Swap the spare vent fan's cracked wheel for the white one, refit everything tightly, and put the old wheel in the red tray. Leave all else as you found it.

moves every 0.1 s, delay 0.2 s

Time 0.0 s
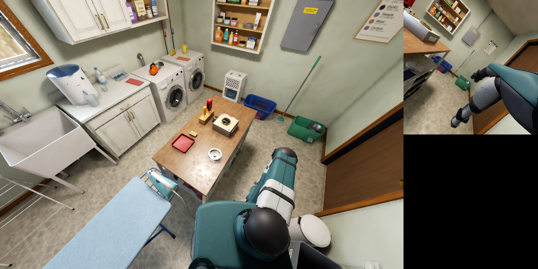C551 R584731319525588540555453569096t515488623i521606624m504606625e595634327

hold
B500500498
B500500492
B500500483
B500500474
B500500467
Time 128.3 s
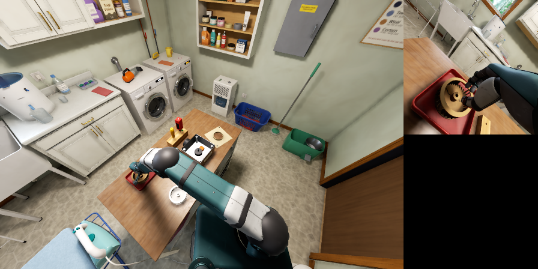C551 R400715342485598509415482550022t515529624i524566625m506566625e476593301

R552504476510501517500t500499500
R551504476506501509500
R550503477500501501500
R549502477496502494500
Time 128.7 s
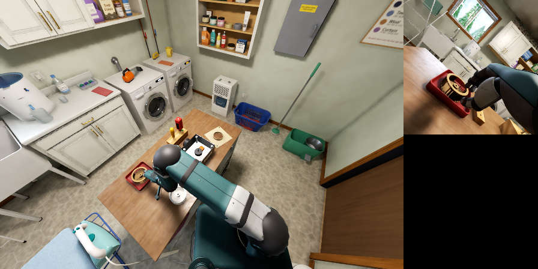C551 R419714333459588525425452546024t515527624i524566625m506567625e476595302

R548501478492502488500
R547501478490502484500
R545501479487502481500
R543501481486502478500
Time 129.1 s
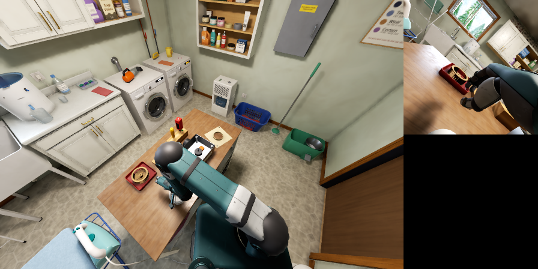C551 R443715322468593521422462550025t515527624i524567625m506567625e479587303

R535500485488502481500
R525500489490501486500
R513501495494501491500
R505501499
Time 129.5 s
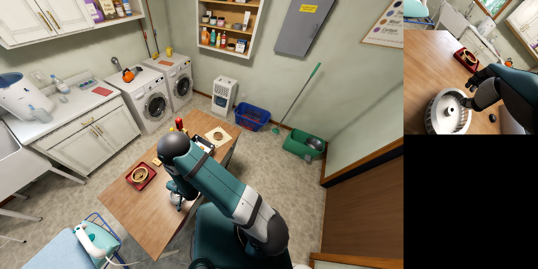C551 R461715313495600504418493556025t515527624i524567625m506567625e484576302

hold
hold
R500509500t500499500i500501500m500501500
R500518500
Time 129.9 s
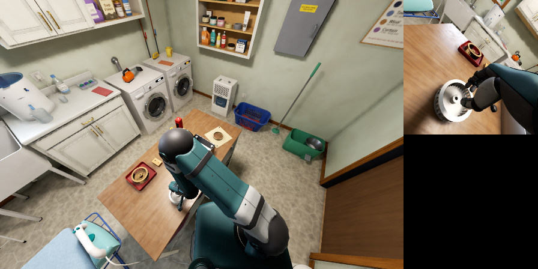C551 R463715312500600500418500557025t515527624i524567625m506567625e485575302

R500525501m500501500
R500527501
R500522500
R501516500
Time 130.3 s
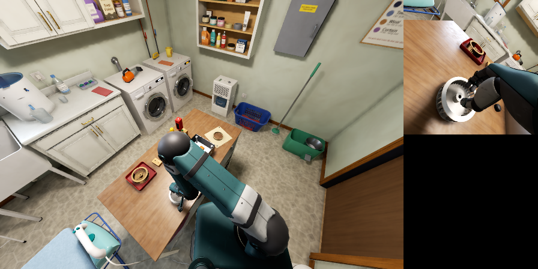C551 R463724313500600500418500557027t515526624i524568625m506568625e481585305

R501513500
R500511500
R500506500
hold
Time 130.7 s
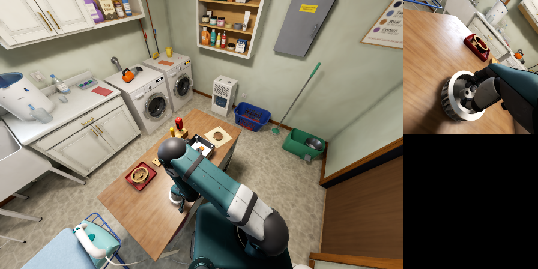C551 R463731313500600500418500557027t515526624i524568625m506568625e480591306

hold
Rt501505500i500495500m500494500
Rt501503500i500498500m500499500
Rt501510498i499496499m500495498
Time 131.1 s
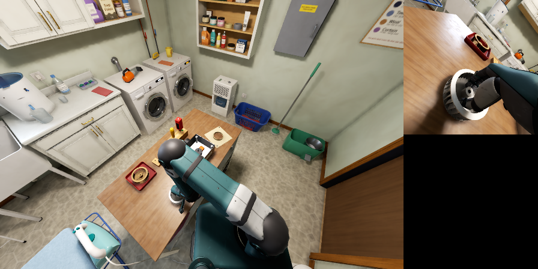C551 R463732313500600500418500557025t515527624i524567625m506567625e479592306

Rt502519495i499492498m500492497
Rt502524491i499489496m499488495
Ri499488497
R500498500m499489496
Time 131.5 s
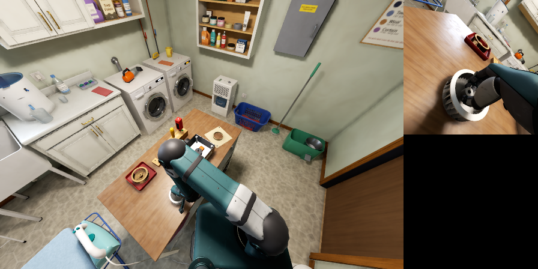C551 R463732313500600500418500557015t516533623i524564625m506563624e479592306

R500488500t502520492
R500476500i498488496
R501463500t501519493m500488495
R502455502500501500500
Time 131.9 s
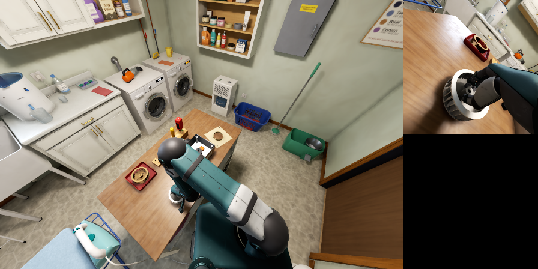C551 R463727313500600500418500557014t516534623i524564625m505563625e481586305

R505456512500504500500
R509462524500507500500
R514474536500510500500
R517486543500512499500
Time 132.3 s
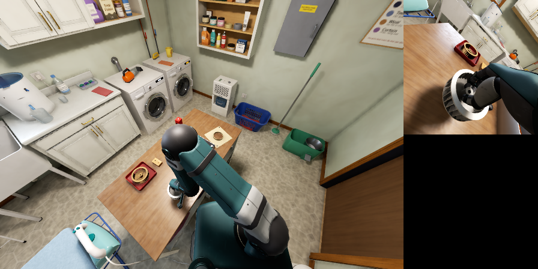C551 R465708318500600500421499562013t516534623i525563625m505562625e491568303

R518494547500512499500
R519498549500513500500
R520499549500512500500
R521500549500511500500
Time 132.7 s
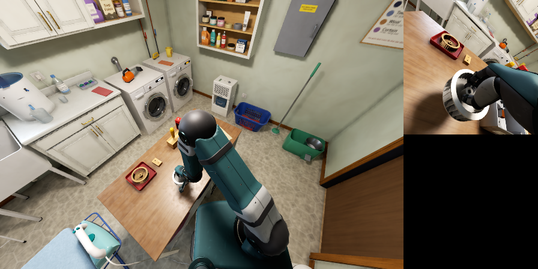C551 R472705337500600500434500575013t516534623i525563625m505562625e501564310

R521500549501511500500
R521500549501510500500
R520499549500509500500
R520499548500509500500
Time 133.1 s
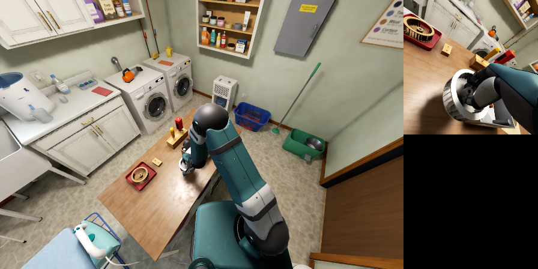C551 R480705358500600500447500585013t516534623i525563625m505562625e510566318

R521500548501509500500
R521500548501508500500
R519499546500507500500
R518500542500506500500
